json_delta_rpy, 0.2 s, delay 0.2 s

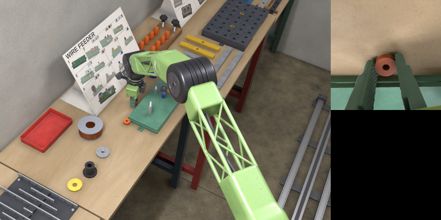R 1100 -104 4, 0 0 -100, 70 -72 0, 28. Base. Camera -18 574 1352, 55 -42 -72, -53 -85 9

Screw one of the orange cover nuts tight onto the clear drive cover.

{"arm": {"position": {"x": -0.4, "y": -1.1, "z": 7.9}, "rotation": {"roll": 0.0, "pitch": 0.0, "yaw": 0.5}, "grip": 0.16}}
